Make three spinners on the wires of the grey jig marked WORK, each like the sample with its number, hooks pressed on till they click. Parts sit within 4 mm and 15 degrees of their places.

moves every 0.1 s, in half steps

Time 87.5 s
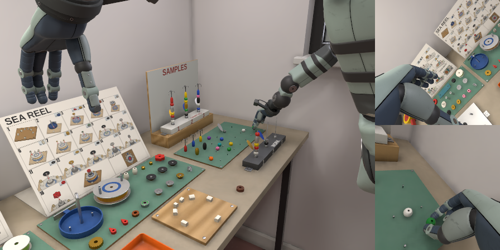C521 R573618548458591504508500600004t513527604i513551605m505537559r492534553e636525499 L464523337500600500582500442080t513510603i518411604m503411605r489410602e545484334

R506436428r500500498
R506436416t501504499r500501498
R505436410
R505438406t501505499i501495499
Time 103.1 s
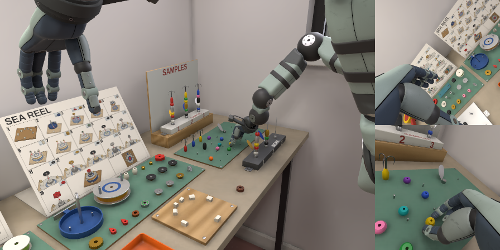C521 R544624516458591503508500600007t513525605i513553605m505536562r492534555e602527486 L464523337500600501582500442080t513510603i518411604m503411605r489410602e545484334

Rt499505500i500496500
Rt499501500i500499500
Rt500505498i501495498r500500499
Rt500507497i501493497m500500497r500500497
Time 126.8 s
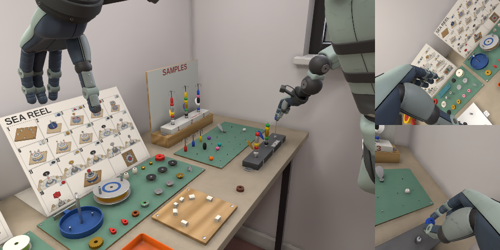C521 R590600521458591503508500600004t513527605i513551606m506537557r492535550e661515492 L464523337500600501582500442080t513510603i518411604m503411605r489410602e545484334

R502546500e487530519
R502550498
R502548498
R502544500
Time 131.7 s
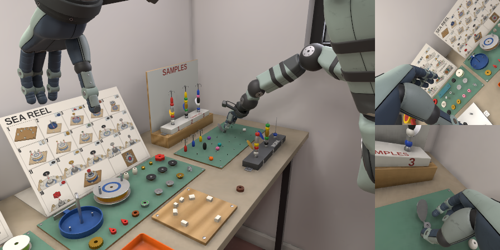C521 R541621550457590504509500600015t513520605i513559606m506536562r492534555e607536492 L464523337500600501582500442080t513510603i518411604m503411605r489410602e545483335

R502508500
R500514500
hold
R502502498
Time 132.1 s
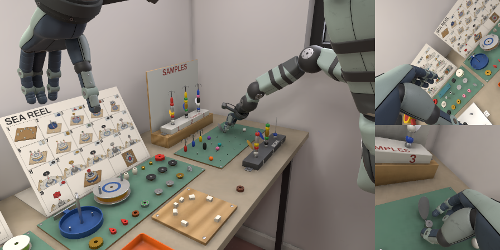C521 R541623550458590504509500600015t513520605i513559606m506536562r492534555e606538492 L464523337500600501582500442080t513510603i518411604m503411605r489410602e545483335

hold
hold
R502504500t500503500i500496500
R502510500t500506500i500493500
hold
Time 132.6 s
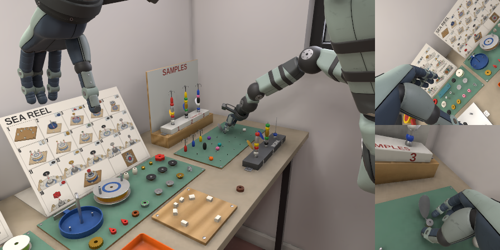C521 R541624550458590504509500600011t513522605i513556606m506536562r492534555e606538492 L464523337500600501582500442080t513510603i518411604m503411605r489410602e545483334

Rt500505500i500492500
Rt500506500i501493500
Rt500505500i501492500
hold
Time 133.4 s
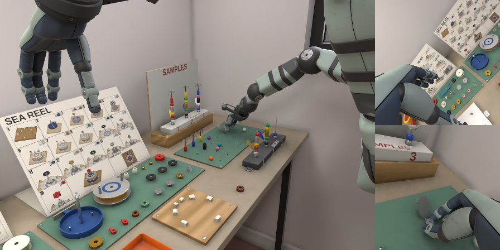C521 R541624550457590504509500600002t513527605i514548606m506537560r492534554e606539492 L464523337500600501582500442080t513510603i518411604m503411605r489410602e545483335

R502498498m500500497
R502488498r500501498
R502476500t500505499i501493498
R502468500
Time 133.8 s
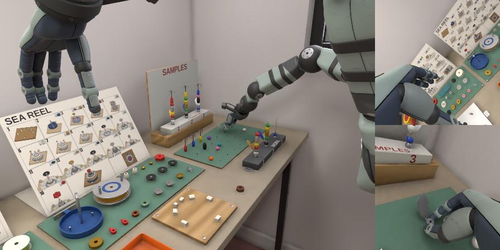C521 R541622550457590504509500600002t513528605i514548606m506537558r492535551e607537492 L464523337500600501582500442080t513510603i518411604m503411605r489410602e545483335

R504466498
R510456495
R518446491
R539440480
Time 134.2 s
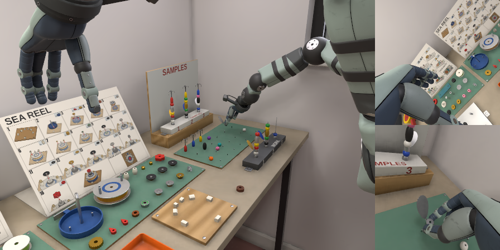C521 R543613549457590504509500600003t513527605i514548606m506537557r492535551e610529492 L464523337500600501582500442080t513510603i518411604m503411605r489410602e545483334

R562442465
R578446456t501507498i500494498
R586452453t502508498m500500499r500500499e591452507
R590458451t502509497i501492497m500501498r500500498e594462503
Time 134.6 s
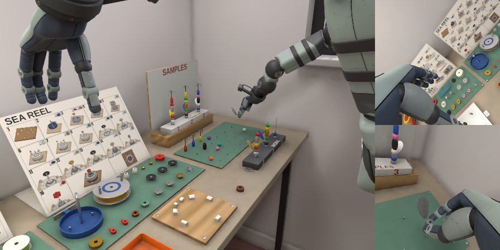C521 R558601540457590505509499600002t513527605i513548606m506537557r492535551e628516494 L464523337500600501582500442080t513510603i518411604m503411605r489410602e545483334

R590462451t502509497i502491497m500500498e594472499
R591466449t501510497i502490497m500500498r500501498
R589470449t501511497i502489496m500500498r500501498
R582476454
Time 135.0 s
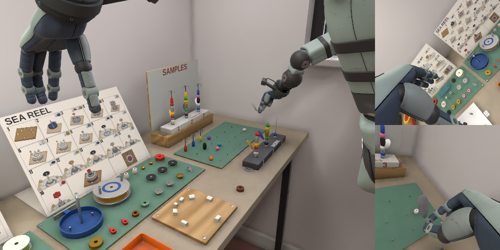C521 R577593529457590504509499600002t514528604i514548606m506537555r492536548e650511493 L464523337500600501582500442080t513510603i518411604m503411605r489410602e545484334

R572482460m500501498
R558490469
R543498476
R521512487t501509497i501491497r500501499
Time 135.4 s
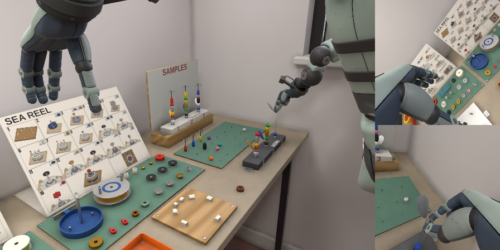C521 R589591522457590504509499600002t514528605i514547606m506538553r492536548e664513490 L464523337500600501582500442080t513510603i518411604m503411605r489410602e545484334

R508520496t501506498i500494498
R502514500t501505499i500495499m500499502r500500501
Rr500499502
Rm500499503r500498503
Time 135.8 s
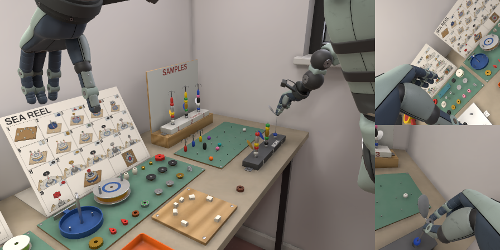C521 R590594522457590504509499600003t514527605i513548606m506537554r492536548e664514491 L464523337500600500582500442080t513510603i518411604m503411605r489410602e545484335

Ri501494498
hold
hold
R500500498
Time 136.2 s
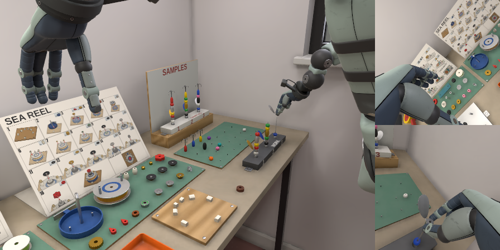C521 R590594522457590504509499600003t514527605i513548606m506537556r492535550e664514491 L464523337500600501582500442080t513510603i518411604m503411605r489410602e545484335

R498500498
hold
hold
hold
R504502500
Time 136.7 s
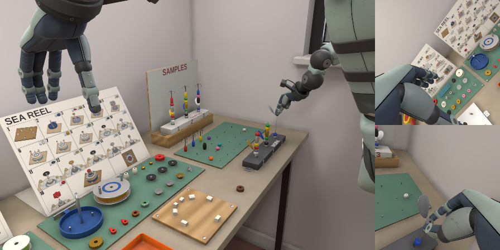C521 R590594522457590504509499600003t514527605i513548606m506537556r492535550e663514491 L464523337500600501582500442080t513510603i518411604m503411605r489410602e545484335

R506506502
R504508502
R502508500
R502508498
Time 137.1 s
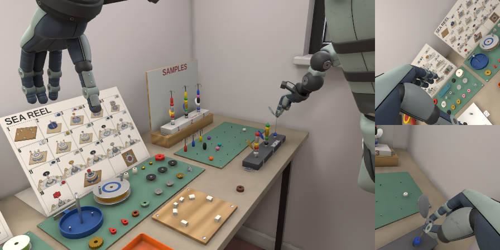C521 R590596522457590504509499600003t514527605i513548606m506537556r492535550e663515492 L464523337500600501582500442080t513510603i518411604m503411605r489410602e545484335

R502508498
R502510498
R502514500
R502522500e494514508
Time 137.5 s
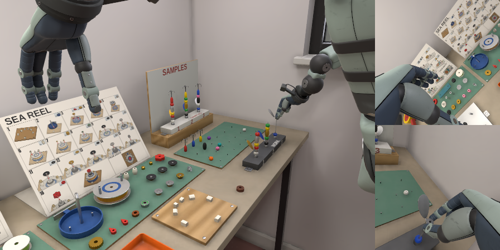C521 R590598522457590504509499600003t514527605i513548606m506537556r492535550e663516492 L464523337500600501582500442080t513510603i518411604m503411605r489410602e545484335

R502530500e493522512
R502536498
R502542498
R502540500
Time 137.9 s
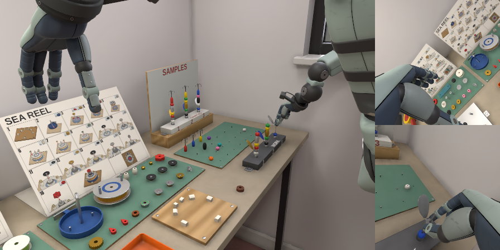C521 R590606522457590504509500600003t514527605i513548606m506537556r492535550e661521495 L464523337500600501582500442080t513510603i518411604m503411605r489410602e545484335

R502536500500500500500t500506498m500500501r500500501
R502526498
R502518498
hold
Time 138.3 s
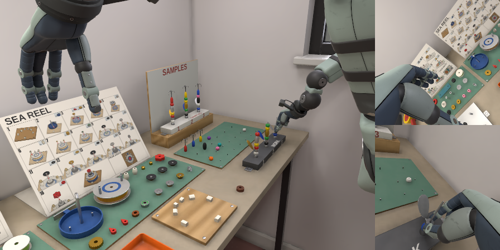C521 R590613522458590504509500600003t514527605i513548606m506537557r492535551e659523497 L464523337500600501582500442080t513510603i518411604m503411605r489410602e545484335

R502502500
hold
hold
R502500498t500504499i501496499
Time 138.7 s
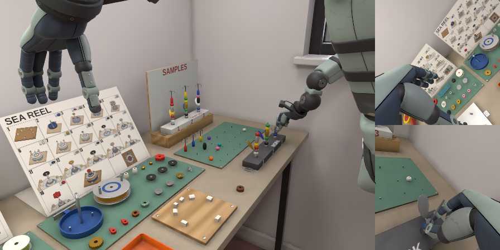C521 R590613522457590504509500600003t514527605i513548606m506537557r492535551e659524497 L464523337500600501582500442080t513510603i518411604m503411605r489410602e545484335

R502502498t500501500i500499500
Rt500499500i500501500
R502498500
R502484500t500499500i500501500
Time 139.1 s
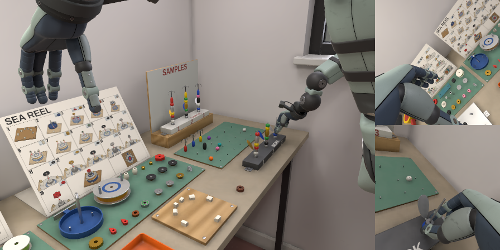C521 R590614522457590504509500600005t514526605i513549606m506537557r492535551e658524497 L464523337500600501582500442080t513510603i518411604m503411605r489410602e545484335

R502468500t500499500i500501500
R500446498t500497500i499503500
R500430500t500494500i499508500m500500502r500500501
R494426506500496500500t499493500i499509499r500499503e521472481
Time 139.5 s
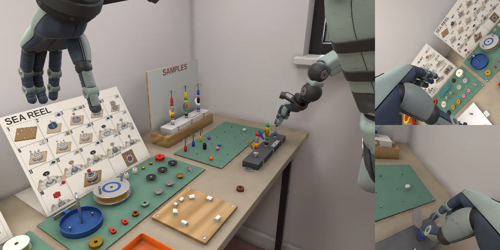C521 R590603522457590504509500600009t513523605i513552606m506537557r492535551e661519494 L464523337500600501582500442080t513510603i518411604m503411605r489410602e545484335

R487434517t500496500r500499504e513480485
R476458531500494500500t499499500m499500502
R462486544500492500500i500501500
R453518557500492500500r500500501
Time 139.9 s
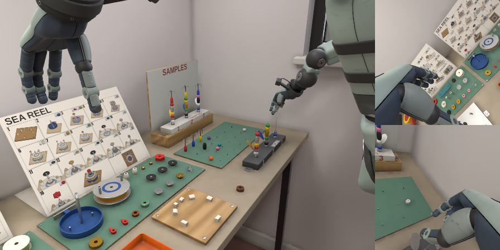C521 R584594528457590502504500600016t513520605i512559605m505537560r492534555e661516493 L464523337500600501582500442080t513510603i518411604m503411605r489410602e545484334

R445540563500490500500m500500502
R443558565500488500500
R447566563500488500500
R451568559500490500500m500500501
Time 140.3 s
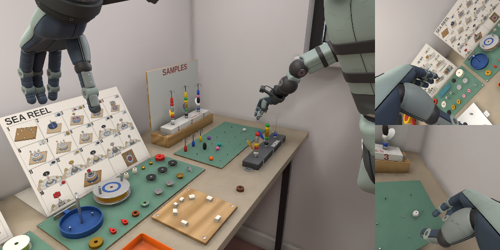C521 R572606542458591498496500600015t512520605i512559605m505536562r492534555e646521497 L464523337500600501582500442080t513510603i518411604m503411605r489410602e545484334

R457568552502490502500
R464560542
R476552529
R487538515500498500500
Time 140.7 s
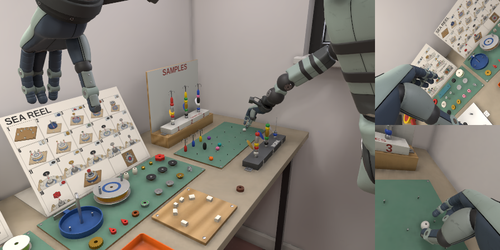C521 R564619552458591496492500600015t512520605i512559605m505536562r492534555e633531500 L464523337500600501582500442080t513510603i518411604m503411605r489410602e545484334

R498528504
R502514498
hold
hold
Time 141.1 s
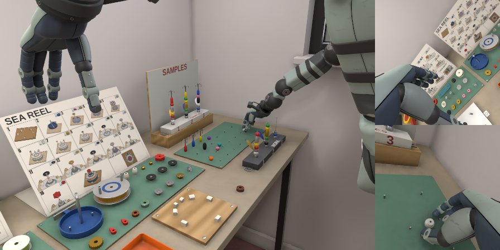C521 R564623552458591496491500600015t512520605i512559605m505536562r492534555e631533500 L464523337500600501582500442080t513510603i518411604m503411605r489410602e545484334

hold
R502504500t500505500i500496500
R502508500t500506500i500494500
R502506500t500506500
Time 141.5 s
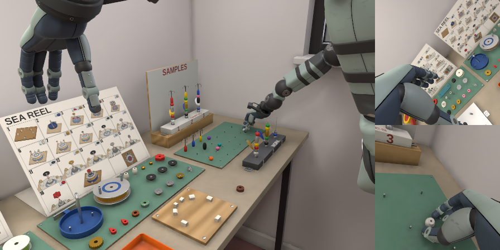C521 R564624552458591496491500600010t513523605i513555606m505536562r492534555e631534500 L464523337500600501582500442080t513510603i518411604m503411605r489410602e545484334

Rt500506500i501494500
Rt500506500i501494500
Rt500507499i501494500
Rt499504499i500497500
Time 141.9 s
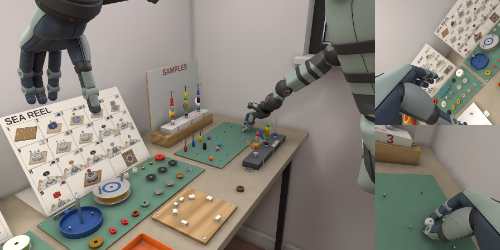C521 R564624552458591496491500600005t514526605i513550606m505536562r492534555e631534500 L464523337500600501582500442080t513510603i518411604m503411605r489410602e545484334

R502504500t500507498i501495498m500500499
Rt500510497i501492497m500500497r500500498
R502500498
R504490498t500511497i501492497m500500497r500500497
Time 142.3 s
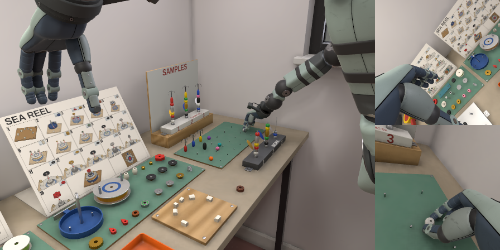C521 R564624552458591496491500600004t513527605i513550606m505537560r492534554e631534500 L464523337500600501582500442080t513510603i518411604m503411605r489410602e545484334

R510474493500502500500t499509498i501493498m500500497
R521460479500504502500t500507498i501494498r500500498
R532454462502506500500m500500498r500501498
R541448450500508500500
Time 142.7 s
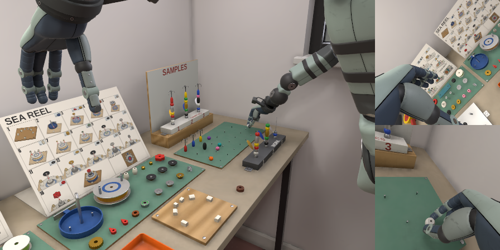C521 R568615547458591498494500600004t512527605i513550606m505537557r492534551e637528500 L464523337500600501582500442080t513510603i518411604m503411605r489410602e545484334

R549440443500510500500
R551438439500512500500e569466486
R553438439500512500500
R551440439498512500500t501508498i501492498
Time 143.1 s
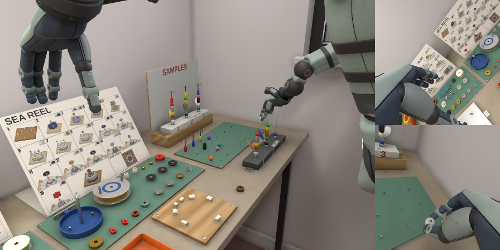C521 R579602534457590502503500600004t512527605i513550606m505537557r492535551e653520496 L464523337500600501582500442080t513510603i518411604m503411605r489410602e545484334

R549442441498510498500t502509498m500500499r500501499
R545450448500508498500i501491498
R538460456500506500500i501491497m500501498r500501498
R530474466500504500500
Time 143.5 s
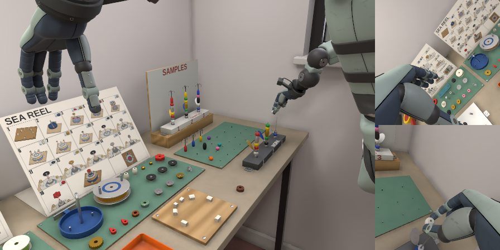C521 R588592524457590504508500600004t513527605i513550606m505537555r492536549e663515492 L464523337500600501582500442080t513510603i518411604m503411605r489410602e545484334

R521488477
R511504489t500507498i501494498
R506514496m500499501r500499501
R502512498
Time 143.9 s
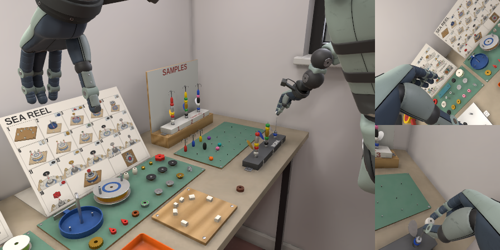C521 R590594521458590504508500600004t513527605i513550606m505537555r492535549e665515491 L464523337500600501582500442080t513510603i518411604m503411605r489410602e545484334

R502504500m500499502r500499502
Rt501506498
hold
hold
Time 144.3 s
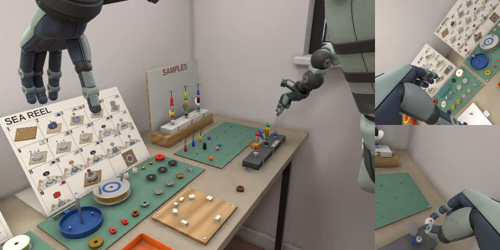C521 R590594522458590504508500600004t513527605i513550606m505537557r492535551e665516491 L464523337500600501582500442080t513510603i518411604m503411605r489410602e545484334

R502502498
R502506498
R502508498
R502508500
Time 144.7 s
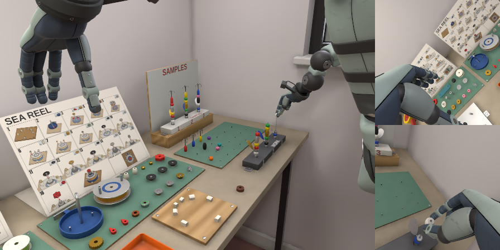C521 R590595521458591504508500600004t513527605i513550606m505537557r492535551e664516492 L464523337500600501582500442080t513510603i518411604m503411605r489410602e545484334

R502508500
R502508500
R502512498
R502518498
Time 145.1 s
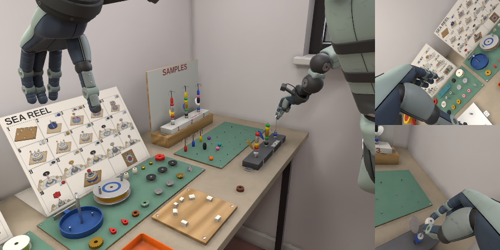C521 R590598521458591504509500600004t513527605i513550606m505537557r492535551e664517493 L464523337500600501582500442080t513510603i518411604m503411605r489410602e545484334

R500526500
R502536500
R502542498
R502542498
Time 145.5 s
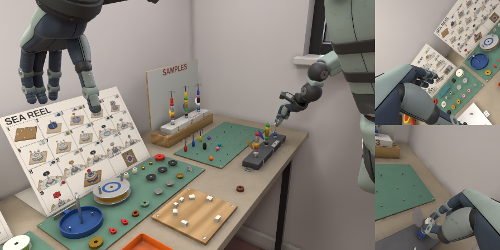C521 R590606521458591504508500600004t513527605i513550606m505537557r492535551e661520495 L464523337500600501582500442080t513510603i518411604m503411605r489410602e545484334

R502532498
R502522500
R502510500
R502502498
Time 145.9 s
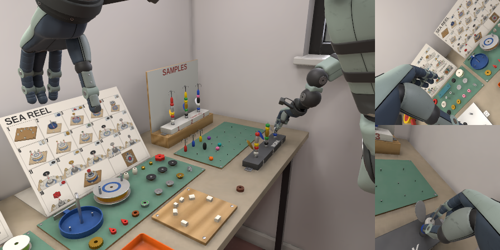C521 R590611521458590504509500600004t513527605i513550606m505537557r492535551e660523496 L464523337500600501582500442080t513510603i518411604m503411605r489410602e545484334

hold
hold
R502500500t500505499i501495499
R502502500t500502500i500498500
Rt500499500i500501500
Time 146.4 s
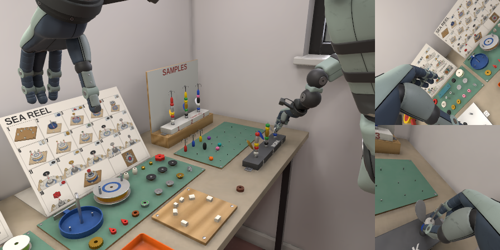C521 R590611521458591504509500600005t513526605i513551606m505537557r492535551e660523496 L464523337500600501582500442080t513510603i518411604m503411605r489410602e545484334

hold
R502486498t500499500e502496498
R500472498t500499500i500501500e504490496
R490454497t500497500i499503500e494476492
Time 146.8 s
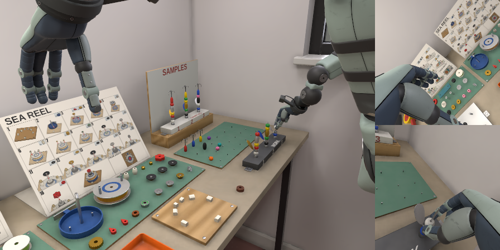C521 R590607521458590504509500600007t513525605i513552606m505537557r492535551e660522496 L464523337500600501582500442080t513510603i518411604m503411605r489410602e545484335

R476442495t500494500i499507500m500500502r500500501
R453442490m500499503r500499503
R429452486t500497500m500499503r500499504
R411472481m500500503
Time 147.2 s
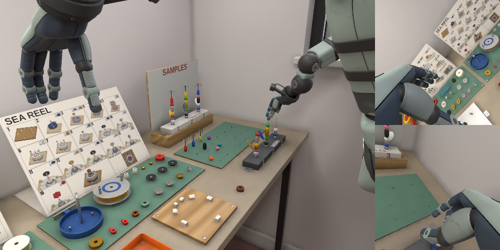C521 R577596519458590504509500600015t513520605i512558606m505536560r492534554e650512493 L464523337500600500582500442080t513510603i518411604m503411605r489410602e545483335

R399488479m500500502r500500502
R399502479
R401512479m500501501r500500501
R403520479
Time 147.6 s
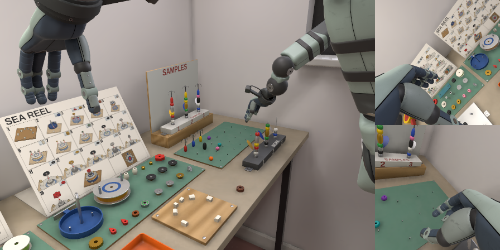C521 R555598515458591504509500600015t513520605i512559606m506536562r492534555e624509489 L464523337500600501582500442080t513510603i518411604m503411605r489410602e545483335

R403526479
R405532481
R407538481
R409542483
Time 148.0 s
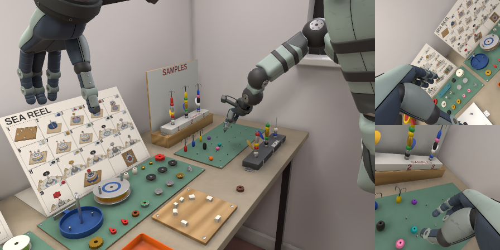C521 R534606511458591504509500600016t513520605i512559606m506537562r492534555e603516482 L464523337500600501582500442080t513510603i518411604m503411605r489410602e545483335

R413544483
R427542486
R441540487
R460538492
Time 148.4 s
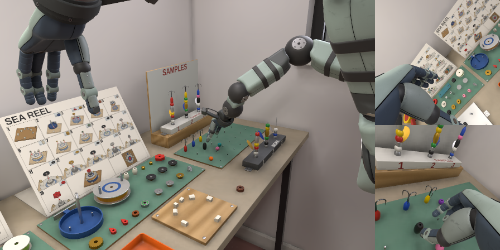C521 R518615508458591503509500600016t513520605i512559606m506537562r492534555e588528475 L463523337500600501582500442080t513510603i518411604m503411605r489410602e545483335

R478538497
R494532500
R502524500
R504512500
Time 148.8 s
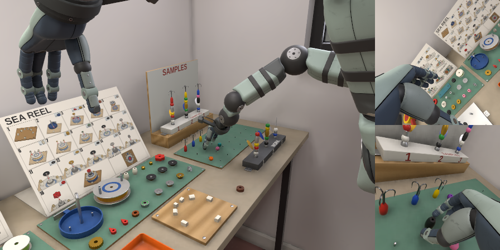C521 R516622508458591504509500600016t513520605i512559606m506537562r492534555e585535473 L464523337500600501582500442080t513510603i518411604m503411605r489410602e545483335

hold
hold
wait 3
R504498502
hold
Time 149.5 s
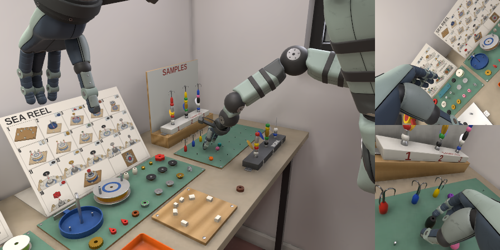C521 R516622508458591504509500600016t513520605i512559606m506537562r492534555e585535473 L464523337500600501582500442080t513510603i518411604m503411605r489410602e545483335

hold
hold
R504502500t500505500i501494500
R504504500t500507500i501492500
hold
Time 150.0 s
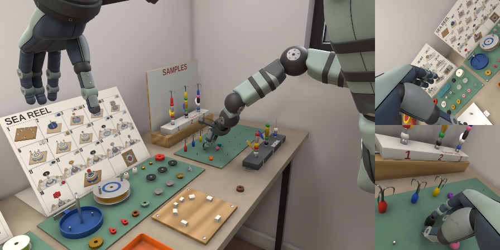C521 R516623508458591504509500600008t513524605i513553606m506537562r492534555e585535473 L464523337500600501582500442080t513510603i518411604m503411605r489410602e545483335

R502500500t500506499i501492499
Rt500506499i501493499
Rt500503499i500496499
Rt500507498i501493498m500500499r500500499
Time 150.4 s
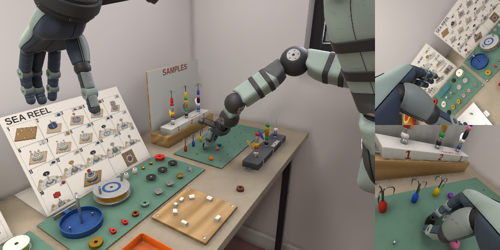C521 R516623508458591504509500600005t513526605i513550606m506537562r492534555e585536473 L464523337500600501582500442080t513510603i518411604m503411605r489410602e545483335

Rt501508497i501492497m500500497r500500497
Rt500509497i501491497
Rt501508498m500500497
R502488500m500500497r500500498
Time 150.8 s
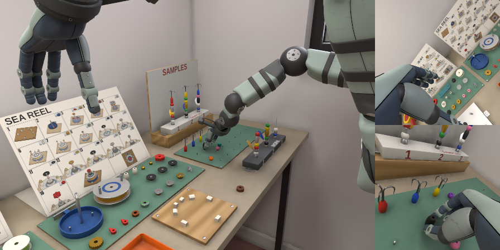C521 R516623508458591504509500600004t512527604i513550606m506537559r492534553e585536473 L464523337500600501582500442080t513510603i518411604m503411605r489410602e545483335

R502478500
R504470500
R506464500m500500497r500500498
R514454503
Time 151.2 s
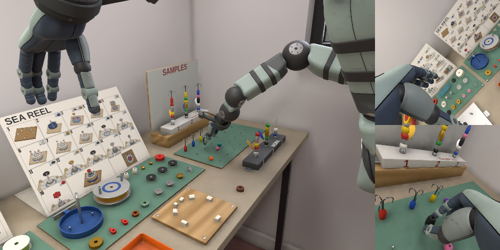C521 R517616508458591504509500600004t513527605i513550606m506537556r492534551e586531473 L464523337500600501582500442080t513510603i518411604m503411605r489410602e545483335

R526446505
R553444511r500501499
R579448516e566446541
R597454519
